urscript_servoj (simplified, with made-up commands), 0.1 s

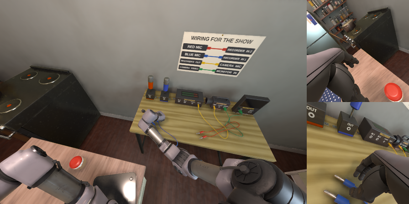R joints 19 4 79 -34 -95 90, 508 -406 36, 7 0 -100, -7 -100 0, 26, tips 15 26 125, 22 67 126, 5 67 125, -11 40 66, -27 37 60. L joints 40 -19 104 -30 -103 11, 586 204 310, 9 -4 -100, -93 -36 -7, 96, tips 15 12 123, 26 -105 124, 5 -106 125, -16 -106 122, -40 -102 103. Torso joints 649. Base. Head -46 49. Camera 215 -56 780, 46 -47 -75, -72 -70 0
right: servoj([0.3370, 0.0623, 1.3791, -0.5915, -1.6651, 1.5668])
right: rq_move(186)
right: set_thumb([0.015, 0.026, 0.125])
right: set_index([0.022, 0.067, 0.126])
right: set_middle([0.005, 0.067, 0.125])
right: set_ring([-0.011, 0.040, 0.066])
right: set_little([-0.027, 0.037, 0.060])
left: servoj([0.6991, -0.3252, 1.8198, -0.5221, -1.7894, 0.1957])
left: rq_move(0)
left: set_thumb([0.015, 0.012, 0.123])
left: set_index([0.026, -0.105, 0.124])
left: set_middle([0.005, -0.106, 0.125])
left: set_ring([-0.016, -0.106, 0.122])
left: set_little([-0.040, -0.102, 0.103])
set_torso([0.649])
set_base([0.000, 0.000, 0.0000])
set_head([-0.7971, 0.8515])

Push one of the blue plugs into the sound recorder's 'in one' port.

right: servoj([0.3350, 0.0603, 1.3293, -0.5912, -1.6184, 1.5984])
right: set_middle([0.005, 0.068, 0.125])
right: set_ring([-0.011, 0.040, 0.067])
left: servoj([0.6995, -0.3248, 1.8196, -0.5212, -1.7902, 0.1960])
set_base([0.000, 0.000, -0.0004])
